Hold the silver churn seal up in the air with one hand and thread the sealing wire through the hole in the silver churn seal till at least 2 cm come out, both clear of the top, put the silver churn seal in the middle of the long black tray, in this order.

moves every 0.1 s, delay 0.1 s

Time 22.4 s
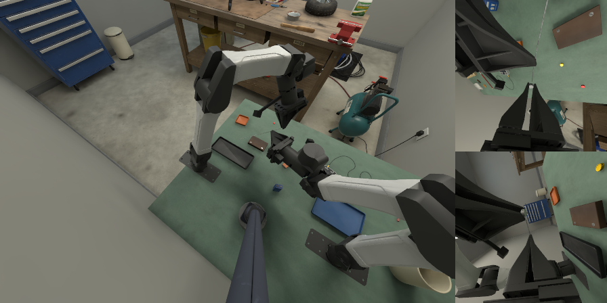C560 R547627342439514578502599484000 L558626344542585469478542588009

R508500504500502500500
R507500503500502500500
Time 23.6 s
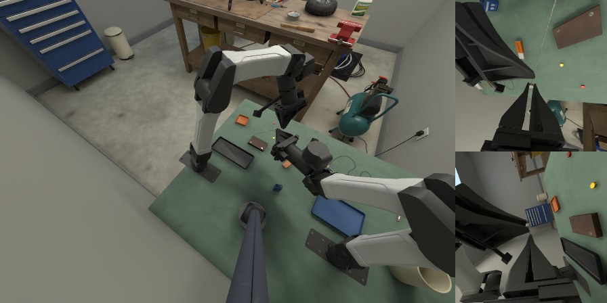C560 R553627344443514581501599484000 L558626344543585469478542588009

R504500501
hold
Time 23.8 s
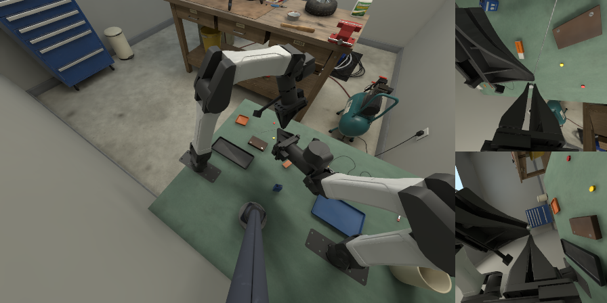C560 R553627344443514581501599484000 L558626344543585469478542588009

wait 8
R502500500500500500522
hold
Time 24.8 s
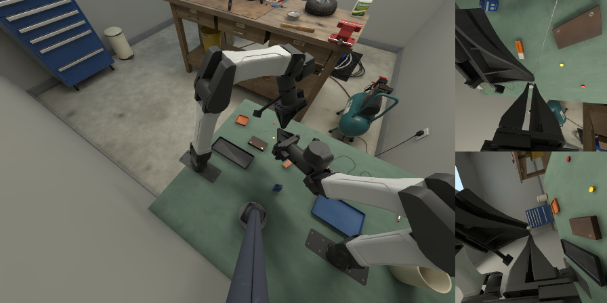C560 R553627345444514581501599484000 L558626344543585469478542588009

R501500500
hold
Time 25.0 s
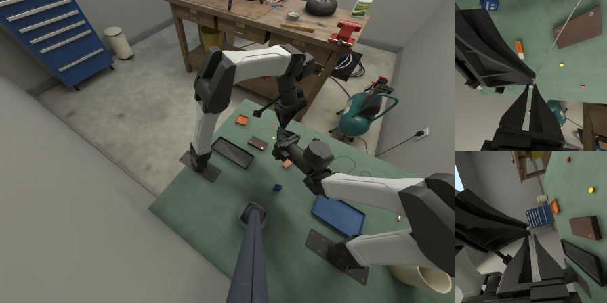C560 R553627345444514581501599484022 L558626344543585469478542588009

R497500499500499500500 L500500500500499500500
R490500496500497500500 L501500499499497501500
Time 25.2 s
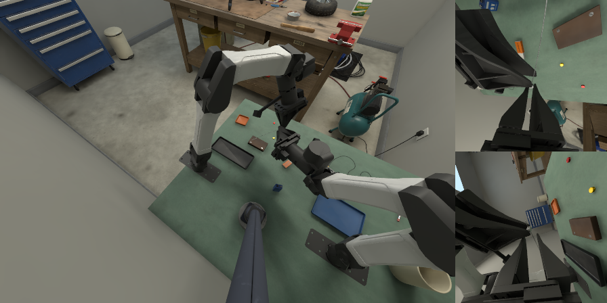C560 R553627345444514581501599484022 L558626344543585469478542588009

R484500493500495500500 L501499498497495502500
R480500492500495500500 L501499498497494502500
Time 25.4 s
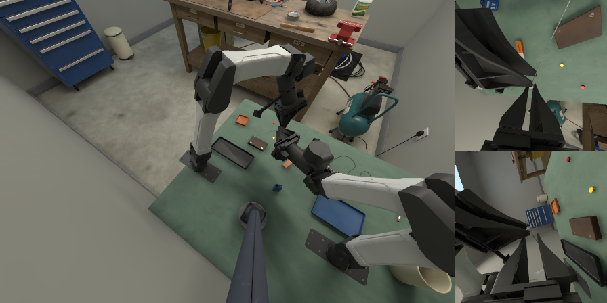C560 R551627344442514580502599484022 L559626344542585469476543587009

R483500493500495500500 L501499497498495502500
R490500495
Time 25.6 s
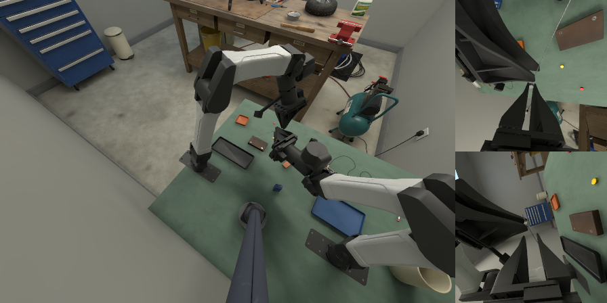C560 R548627342439514578502599484022 L559626344542585469472545585009

R496500498
hold
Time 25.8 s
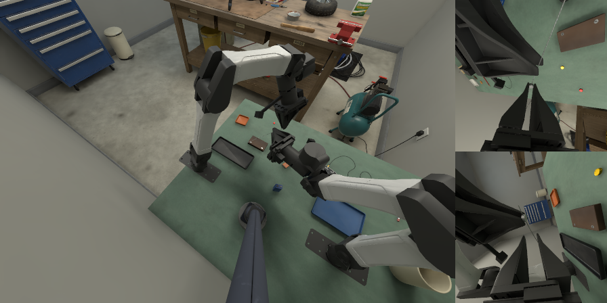C560 R547627342439514578502599485022 L559626343542585469471545584009

hold
hold
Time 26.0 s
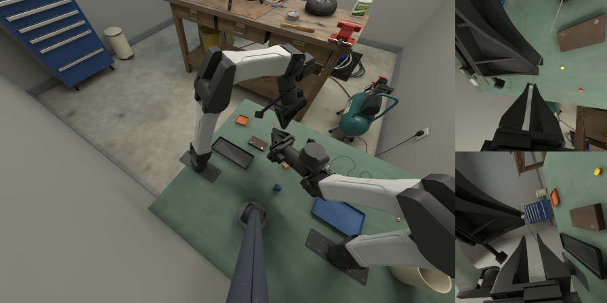C560 R547627342439514578502599484022 L559626343542585469471545584009

hold
R497500499500499500495
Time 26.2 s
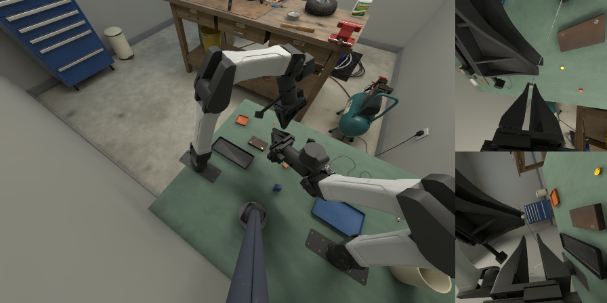C560 R547627342439514578502599484022 L559626343542585469471545584009

hold
R498500499500499500495
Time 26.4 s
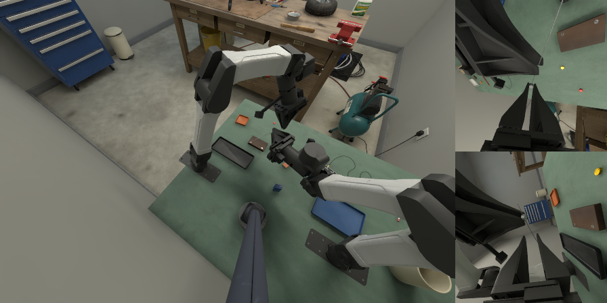C560 R547627342438514578502599484017 L559626343542585469471545584009

hold
R497500499500499500497
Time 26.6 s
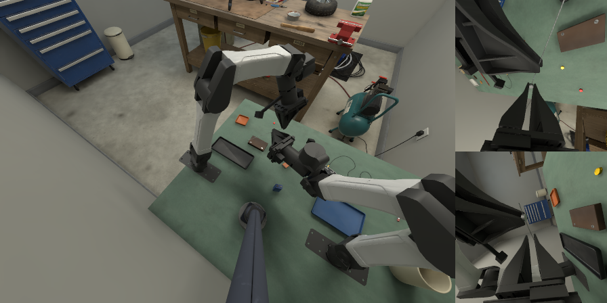C560 R547627342438514578502599484012 L559626343542585469471545584009

hold
R498500499500499500497
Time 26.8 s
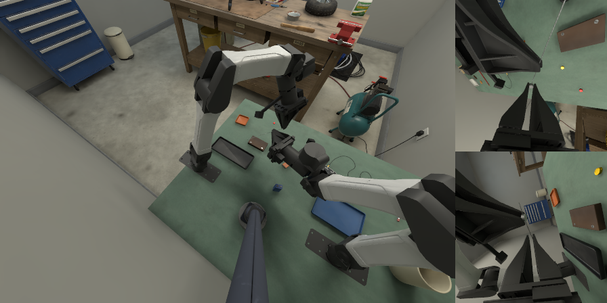C560 R547627342438514578502599484008 L559626343542585469471545584009

hold
hold
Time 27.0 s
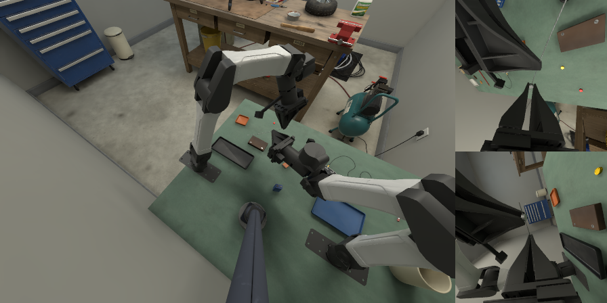C560 R547627342438514578502599484001 L559626343542585469471545584009

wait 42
R502500501500500500500
R508500503500502500500
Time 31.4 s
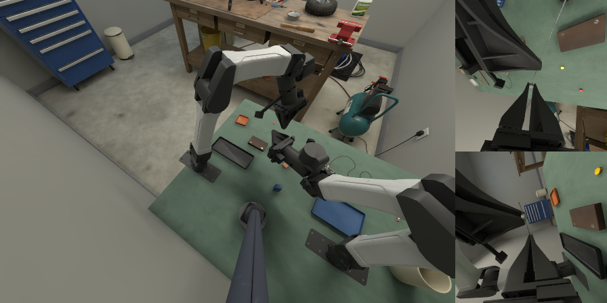C560 R547627342439514578502599484001 L559626343542585469471545584009

R511500504500503500500
R512500505500503500500
